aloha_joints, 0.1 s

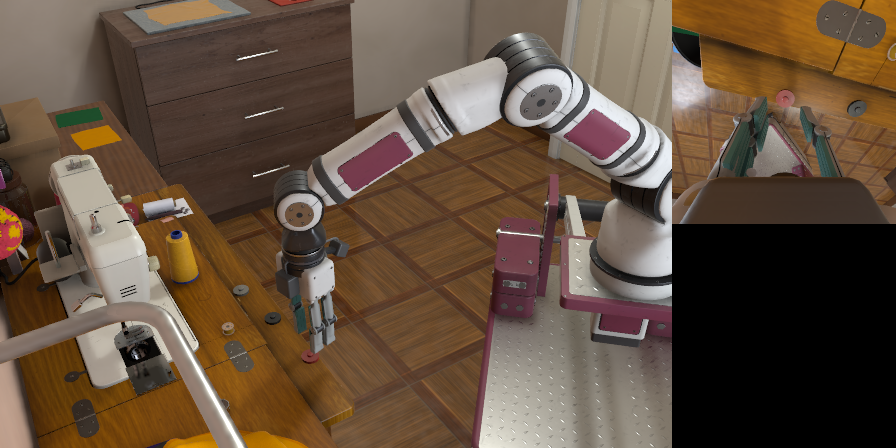R joints 45 47 -22 78 18 58 -39, 666 -525 60, -1 0 -100, -51 -86 1, 42. Torso joints 254. Camera 1448 -226 795, -80 -25 -54, -27 96 -5
[0.788, 0.815, -0.384, 1.370, 0.312, 1.017, -0.685, 0.35, 0.254]

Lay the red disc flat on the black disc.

[0.796, 0.842, -0.373, 1.385, 0.321, 0.973, -0.695, 0.35, 0.254]
